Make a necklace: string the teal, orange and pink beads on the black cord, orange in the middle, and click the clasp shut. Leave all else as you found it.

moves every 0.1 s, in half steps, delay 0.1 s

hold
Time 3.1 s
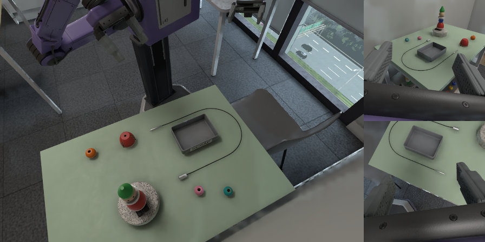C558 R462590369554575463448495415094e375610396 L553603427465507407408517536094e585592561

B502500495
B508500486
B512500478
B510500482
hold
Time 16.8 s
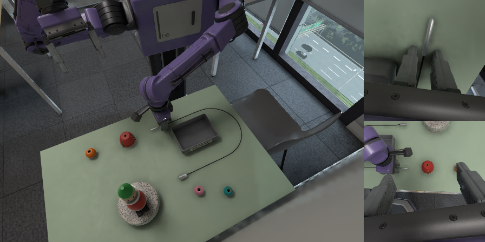C558 R431590354537575445420495440094e360610412 L476666351500600500455500589024e536590405

R500500500500500500460
R500500500500500500472
hold
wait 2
L499498502
L501480503
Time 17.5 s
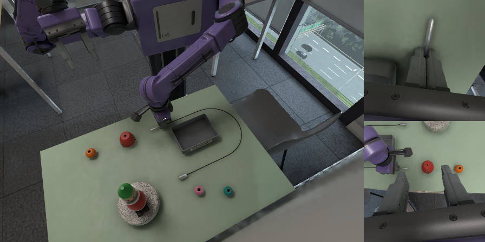C558 R430590354537575445420495440051e360610412 L476666350500600500455500589006e536590405

R503500499 L501456503499500502500
R518504491 L509446504492498512500
R540510477502500501500 L515448510484494523500
R571520459504500502500 L524462514477492533500
R597528443505500503500 L528472516474490540500
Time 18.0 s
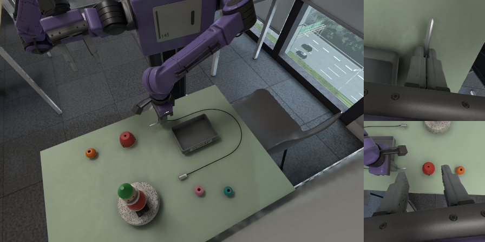C558 R433591352536575446420496440051e360609411 L477658351493600495454502589006e542586405

R613536433505502503500 L527480518473490542500
R620538427507502504500 L524484519473490542500
R620540427 L523486518473490542500
R622540428505500503500 L524484519473490542500
R622546428506500501500 L524484519473490542500
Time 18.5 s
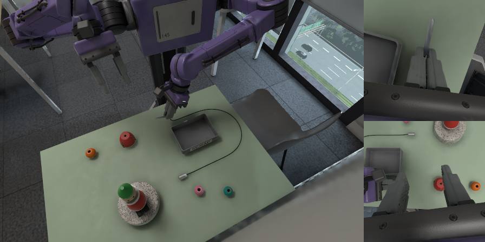C558 R456598338534579449420496441051e366593397 L482654354467591474447504584006e568585410

R622550428506500501500 L526484519474490540500
R617558428506500501500 L526484519474492540500
R615562429505500503500e596466422 L526484519474492540500
R611570432505502503500e599482426 L526482519473492542500
R610574434 L528482520473490542500
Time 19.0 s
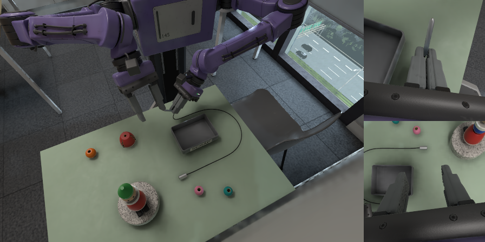C558 R479609324532582453419498441051e382581381 L487651358445571456440503580006e588592419

R609580436504500502500 L527484518475492537500
R607584436504500500500 L523484516478492531500
R604586437504500500500 L519488511483494525500
R602588437504500500500 L513492509487496518500
R602588437504500502500 L509494504492498512500
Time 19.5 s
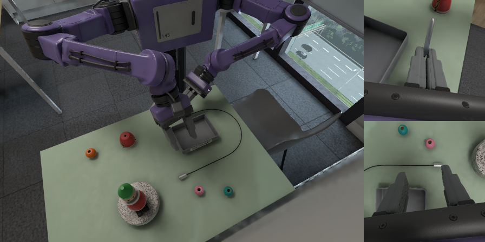C558 R500625310531584456419499441051e403581368 L492648361434549444435500576006e601606431

R602588437505502503500 L505496503
R601588438
R601588438504502502500
R591582446
R576572455
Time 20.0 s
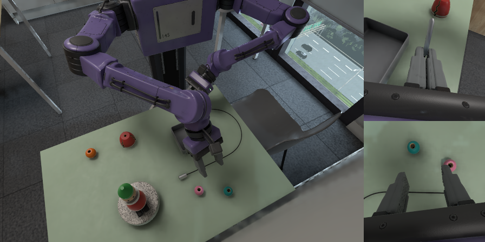C558 R520643297529587459419500442051e428588361 L493647362432545442435500576006e603610434

R557556466
R542542474
R527526482
hold
R506504496
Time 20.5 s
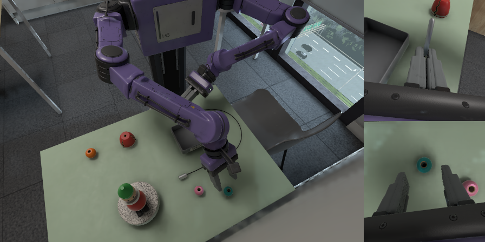C558 R530653291529587459419500442051e446597362 L493647362432546442435500576006e603610434

L500500500
hold
hold
R507522490
R514542480
R517548479
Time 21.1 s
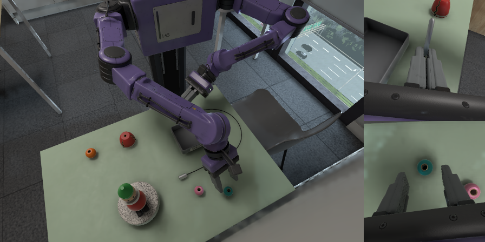C558 R531655290529587459418500442051e447598362 L493647362432546442435500576006e603610434

R513538482
R511526487
R508522488
R507516490
R505514494
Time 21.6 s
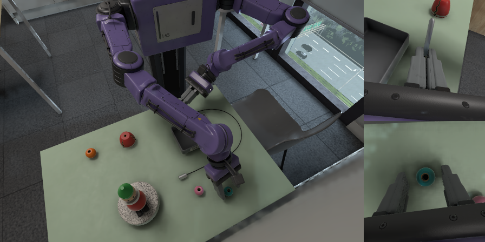C558 R534662287529587459419500442051e455603364 L493647362432546442435500576006e603610434

hold
hold
hold
hold
R500500500500500500460
R500500500500500500460
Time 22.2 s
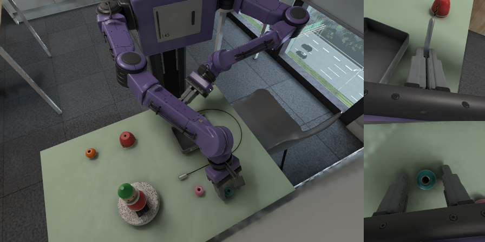C558 R534663286529587459418500442051e457605365 L493647362432546442435500576006e603610434

R500500500500500500466
hold
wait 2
R496486503
R494464508
R482438523502498496500
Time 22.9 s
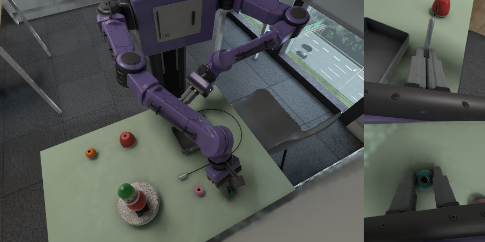C558 R534662286529586459418500442028e456605365 L493647362432545442435500576006e603610434

R469422549506496492500
R451418574511494487500
R436428598515492483500
R428438610517490479500
R425446617518488477500
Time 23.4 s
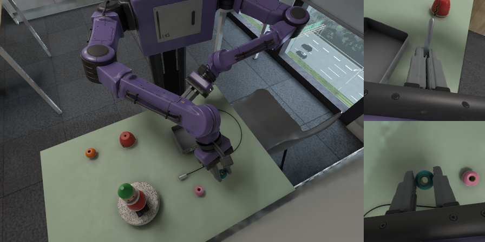C558 R526648298536586464421508440028e437595360 L493647362432545442435500576006e603610434

R425448617519488476500
R427448618520486477500
R427448618520488477500
R427448618519488478500
R424450619518488477500
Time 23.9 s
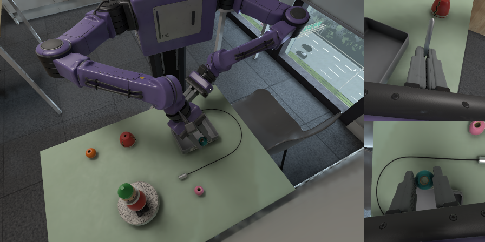C558 R512638321553582477428528436028e407592364 L493647362432545442435500576006e603610434

R424452619518488477500
R429460612516488481500
R440474600513492486500
R451490581509494491500
R466500561
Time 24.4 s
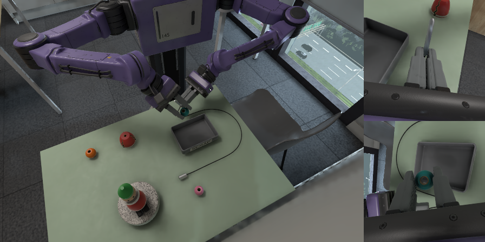C558 R498630343564576489437543435028e385595375 L493647362432546442435500576006e603610434

R477504542
hold
hold
hold
hold
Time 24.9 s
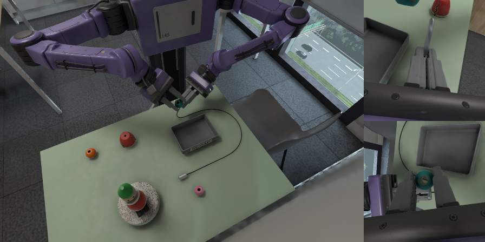C558 R494630350565575491439545435028e378596381 L493647362432546442435500576006e603610434

R488502514
R478502527
R470504534
R471506532
R481508524
R490508515
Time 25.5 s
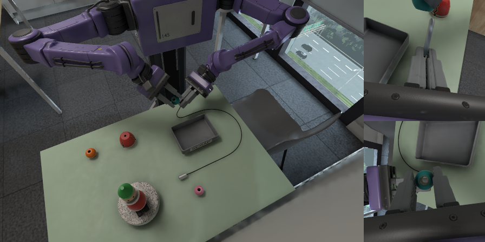C558 R490631355566575490439545435028e374597385 L493647362432545442435500576006e603610434

R498510508
R503512508
R505518507
R509522509
R511528510
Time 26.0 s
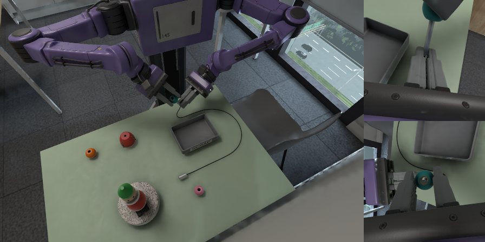C558 R490633357565575491439545435028e373598386 L493647362432546442435500576006e603610434

R513532511
R514534512
R512532512
R508522511
R504512506
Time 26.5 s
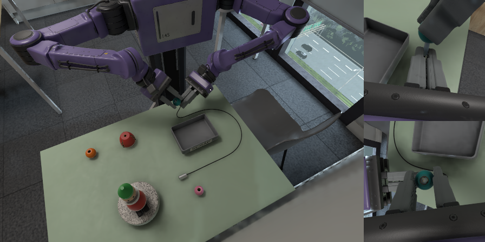C558 R492639359565575491439545435028e375599385 L493647362432546442435500576006e603610434

hold
hold
hold
R499494497500500500510
R499488493
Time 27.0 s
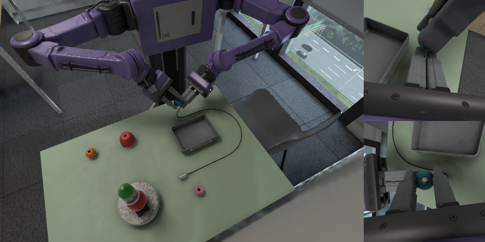C558 R493641360565575491439545435028e375599384 L493647362432546442435500576006e603610434

R497478488
R496472485
R495476488
hold
hold
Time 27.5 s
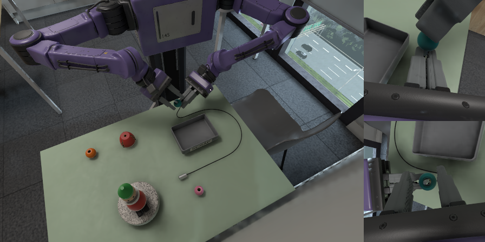C558 R492637358565575491439545435038e375598384 L493647362432546442435500576006e603610434

R500498500
hold
hold
R500500500500500500461
hold
hold
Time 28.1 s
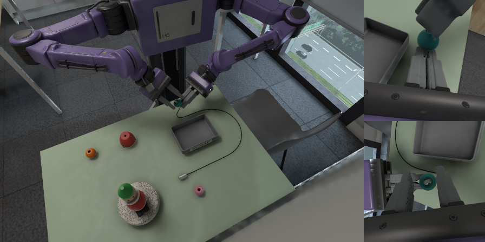C558 R492636357565575491439545435021e375598385 L493647362432546442435500576006e603610434

hold
hold
hold
L500500500499500502538
hold
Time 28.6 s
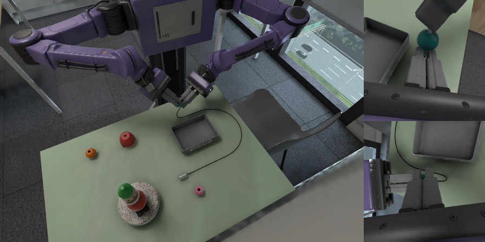C558 R492636357565575491439545435005e375598385 L493647362433546442435500576007e603610434

hold
hold
hold
L496502498
hold
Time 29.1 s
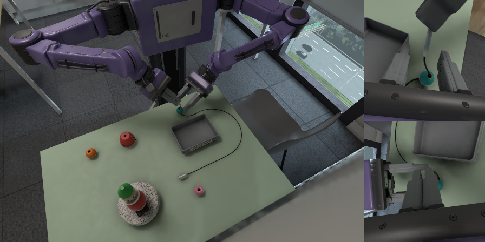C558 R492636357565575491439545435005e375598385 L493648362432545442435500576044e603610434

hold
hold
hold
hold
hold
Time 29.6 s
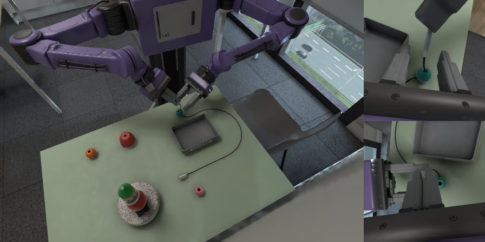C558 R492636357565575491439545435005e375598385 L493648361432545442435500576044e603611433

L500500500500500500460
L500500500500500500460
L500500500500500500474
hold
hold
